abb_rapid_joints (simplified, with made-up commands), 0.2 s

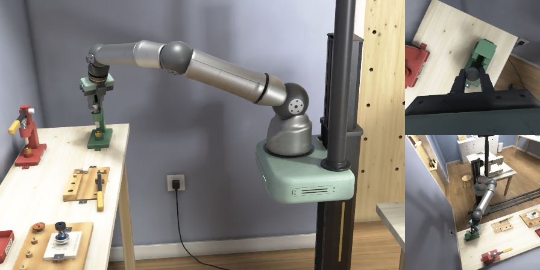R joints -7 63 -64 66 49 56 13, 688 -331 157, 21 -37 -91, -87 -49 0, 27. Torso joints 507. Base. Camera 434 1587 794, -7 -92 -38, -100 9 -4
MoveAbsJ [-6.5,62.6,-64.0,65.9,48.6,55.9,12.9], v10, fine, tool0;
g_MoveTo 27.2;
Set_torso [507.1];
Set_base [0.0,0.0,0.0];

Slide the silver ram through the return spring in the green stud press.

g_MoveTo 37.2;
Set_base [0.0,0.1,0.0];
